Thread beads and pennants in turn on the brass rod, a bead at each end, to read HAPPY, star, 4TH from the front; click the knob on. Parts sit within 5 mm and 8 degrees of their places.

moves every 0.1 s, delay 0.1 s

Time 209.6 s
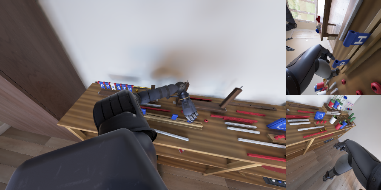C546 R623578220500600500594500534096t515488623i521606624m504606625r487607622l472604602e595568141 L581642332563577487521500598019t515477624i516430625m507456574r490460566l478461559e484610343 E570546

hold
Lt500496500i499502500
Li499503500
Lt500496500
Lt500496500i500503500
Li500503500
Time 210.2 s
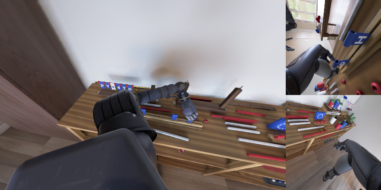C546 R623578220500600500594500534096t515488623i521606624m504606625r487607622l472604602e595568141 L581641332563577487521500598014t515473624i515432625m507456574r490460566l478461559e484610343 E570546

Lt500497500i500503500
Lt500497500i500504500
Lt500497500
Lt500497500i500504500
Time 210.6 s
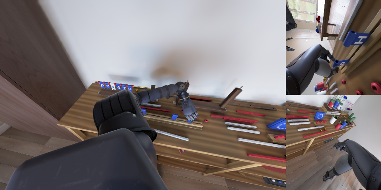C546 R623578220500600500594500534096t515488623i521606624m504606625r487607622l472604602e595568141 L581641332563577487521500598008t515469624i515436625m507456574r490460566l478461559e484610343 E570546

Lt500497500i500504500
Lt500497500
Lt500501500i500501500
Lt500496499i500503499m500500499r500500499l501500499
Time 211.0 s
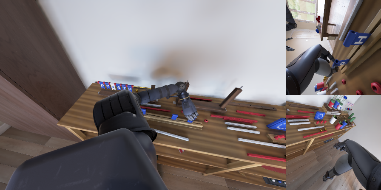C546 R623578220500600500594500534096t515488623i521606624m504606625r487607622l472604602e595568141 L581641332563577487521500598005t515467624i515438625m507456574r490460566l478461559e484610343 E570546

Lt500497499m500500497r500500497l501500498
Lt500495499i500504499l501500497
Lm500500497r500500497
Lm500500497r500499498l500499498
hold
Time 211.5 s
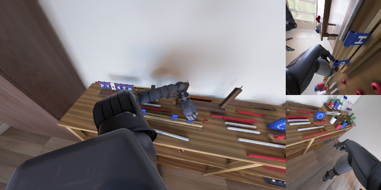C546 R623578220500600500594500534096t515488623i521606624m504606625r487607622l472604602e595568141 L581641332563577487521500598004t515467624i515439625m507456571r490460563l479461556e484610343 E570546

Lr499499498
hold
L500498499
L500495499
L500491500
